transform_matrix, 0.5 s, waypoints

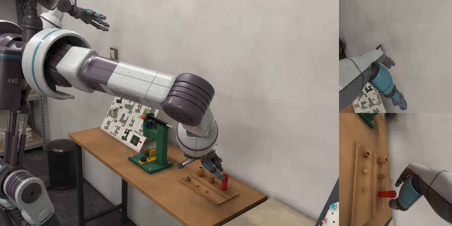R 527 -589 95, 39 -51 -77, 85 52 9, 31, tips 21 23 153, 21 93 155, 9 54 92. L 756 337 645, 48 -84 -27, -71 -55 44, 119, tips 21 14 152, 30 -130 154, 6 -130 154. Base. Camera -735 -1159 837, 78 53 -33, 57 -82 5
right matrix: -0.355 0.849 0.391 0.527 0.683 0.521 -0.511 -0.589 -0.638 0.086 -0.765 0.095; gripper: 0.031; thumb: 0.021 0.023 0.153; index: 0.021 0.093 0.155; middle: 0.009 0.054 0.092
left matrix: 0.517 -0.712 0.476 0.756 0.017 -0.547 -0.837 0.337 0.856 0.440 -0.271 0.645; gripper: 0.119; thumb: 0.021 0.014 0.152; index: 0.030 -0.130 0.154; middle: 0.006 -0.130 0.154
base: 0.000 0.000 0.000

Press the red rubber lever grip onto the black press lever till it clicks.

right matrix: -0.361 0.850 0.384 0.537 0.678 0.522 -0.518 -0.601 -0.640 0.073 -0.765 0.065; gripper: 0.011; thumb: 0.022 0.038 0.151; index: 0.023 0.079 0.153; middle: 0.009 0.054 0.090
left matrix: 0.517 -0.712 0.475 0.756 0.016 -0.547 -0.837 0.337 0.856 0.440 -0.271 0.645; thumb: 0.021 0.013 0.152
